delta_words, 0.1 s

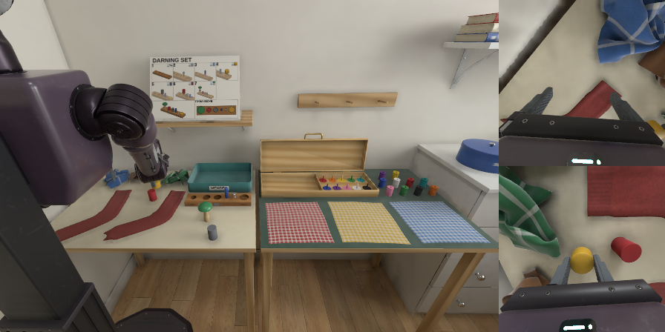R -501 633 1004, 0 100 0, -3 0 -100, 42. L -748 599 948, 0 100 0, 75 0 66, 110. Base. Camera 1482, -1 48 88, 100 2 0

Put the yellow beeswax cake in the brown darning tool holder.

R right 21 up 13 near 11 tipaway 0 close 5 L right 0 B500500500
